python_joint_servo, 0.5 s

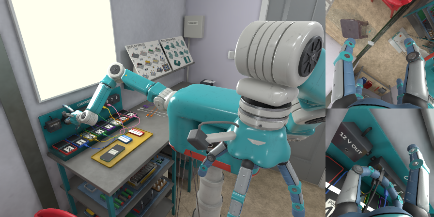R joints -15 114 -28 104 -150 79 38, 247 -817 198, -3 -96 -27, -99 0 13, 6, tips 0 -9 111, 79 0 120, 0 10 111, -79 0 120. L joints 127 36 -105 30 -51 113 -69, 538 219 488, 0 -1 -100, 0 -100 1, 126, tips 0 73 123, 73 0 123, 0 -73 123, -73 0 123. Torso joints 512. Base. Camera 803 245 741, -75 -51 -42, -56 83 -2
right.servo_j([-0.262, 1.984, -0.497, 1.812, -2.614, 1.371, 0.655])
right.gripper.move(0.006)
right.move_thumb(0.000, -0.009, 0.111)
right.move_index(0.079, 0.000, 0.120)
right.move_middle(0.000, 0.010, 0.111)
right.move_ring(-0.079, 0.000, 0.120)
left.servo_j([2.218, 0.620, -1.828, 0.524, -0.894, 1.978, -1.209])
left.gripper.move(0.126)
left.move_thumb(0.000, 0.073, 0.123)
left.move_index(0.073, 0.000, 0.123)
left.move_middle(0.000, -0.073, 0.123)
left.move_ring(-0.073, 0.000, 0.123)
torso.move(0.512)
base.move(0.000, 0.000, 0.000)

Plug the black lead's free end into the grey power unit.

right.servo_j([0.138, 1.572, -0.423, 1.558, -2.682, 1.563, 0.073])
right.gripper.move(0.000)
right.move_thumb(0.000, 0.003, 0.101)
right.move_index(0.076, 0.000, 0.121)
right.move_middle(0.000, -0.010, 0.094)
right.move_ring(-0.075, 0.000, 0.122)
left.servo_j([2.218, 0.621, -1.828, 0.526, -0.894, 1.978, -1.208])
